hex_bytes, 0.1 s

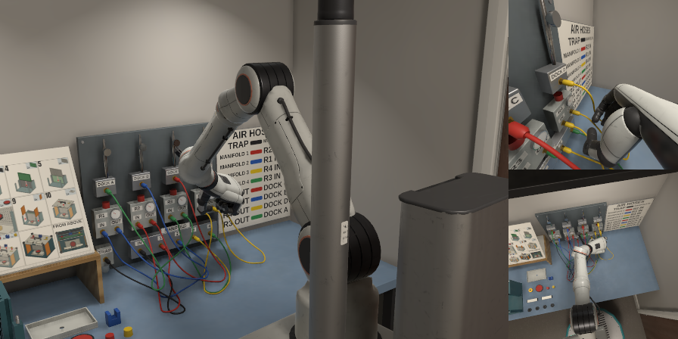R -133 530 1553, -27 85 45, 82 -5 58, 4, tips 25 48 155, 25 85 156, 9 62 106, -14 57 94, -31 55 85. Base. Camera 689, 0 25 97, 100 1 0

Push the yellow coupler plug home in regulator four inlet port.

85480486F800800800F93800800800800800800800800800800800800800800800800800800
